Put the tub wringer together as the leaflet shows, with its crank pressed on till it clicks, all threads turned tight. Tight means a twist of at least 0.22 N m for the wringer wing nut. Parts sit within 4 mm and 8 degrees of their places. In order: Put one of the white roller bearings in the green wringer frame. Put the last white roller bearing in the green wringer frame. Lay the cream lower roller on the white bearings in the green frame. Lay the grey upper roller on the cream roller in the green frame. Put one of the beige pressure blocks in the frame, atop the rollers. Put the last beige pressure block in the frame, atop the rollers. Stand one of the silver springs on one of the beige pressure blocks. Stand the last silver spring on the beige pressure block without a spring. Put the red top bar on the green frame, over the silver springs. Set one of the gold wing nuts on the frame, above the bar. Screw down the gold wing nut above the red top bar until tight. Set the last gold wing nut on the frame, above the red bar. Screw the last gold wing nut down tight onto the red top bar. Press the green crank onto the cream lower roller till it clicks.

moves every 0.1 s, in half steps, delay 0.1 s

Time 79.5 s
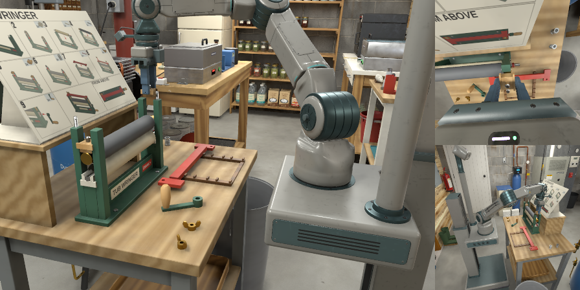C519 R453556508501600501526499596031e539496526

R502536500504500500500
R500540502508500497500
R500542502512498497500
R500538504512500497500e486508501
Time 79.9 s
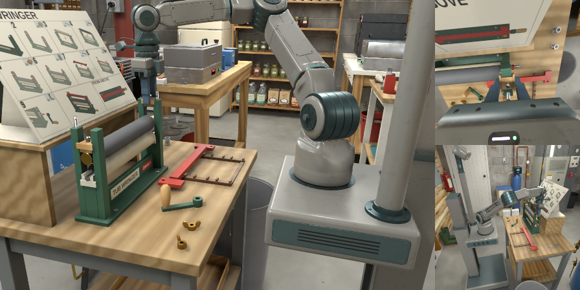C519 R453563508502600504526496596031e537497527

R502528504e490508503
R500522504
R500514504
R502512502500500500500
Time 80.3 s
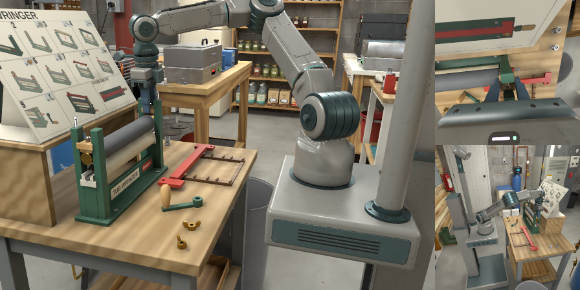C519 R453569508503600508526492596031e535499527

R500510502492500503500
R500508500484500503500
R500506502486500503500
hold
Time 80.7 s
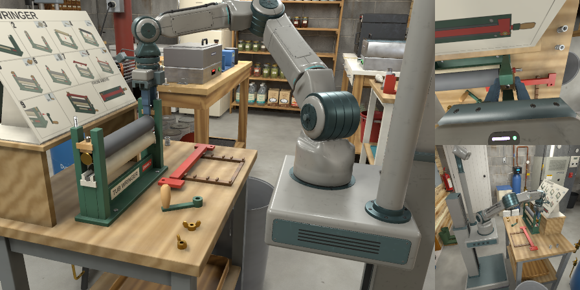C519 R454570508501600500526500597031e537502530

R500504502
hold
R500500500500500500500
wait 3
R500500502500500500512
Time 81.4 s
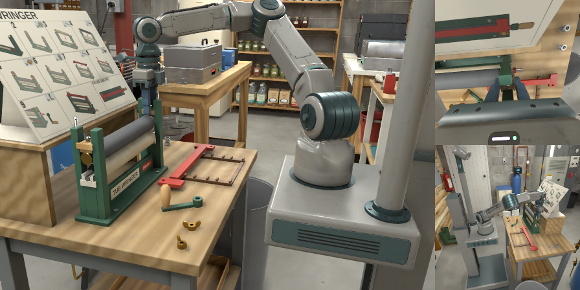C519 R454570508500600500526500597031e537502531

hold
hold
hold
R500498498
R500482498
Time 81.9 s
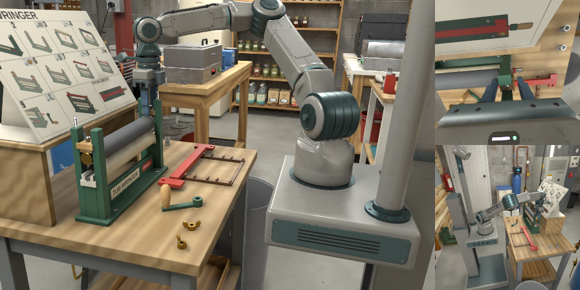C519 R454570508500600500526500597043e537502531

R500458500500500500497
R500424500
R500400502
R502416528500498500500
